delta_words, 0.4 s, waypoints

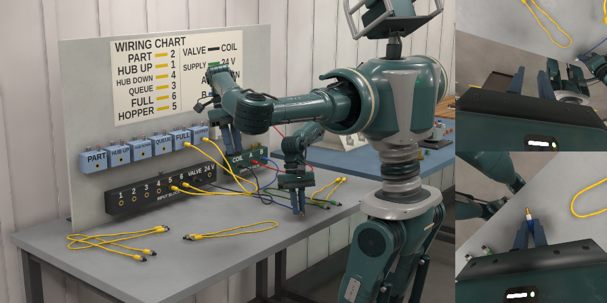R 222 694 1854, 8 97 -25, -94 -1 -35, 12. L 15 444 1687, 20 97 -16, 62 0 78, 28. Base. Camera 723, 0 26 97, 100 1 0

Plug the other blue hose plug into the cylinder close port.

R right 64 up 44 away 55 ccw 30 close 12 L right 0 B500500500
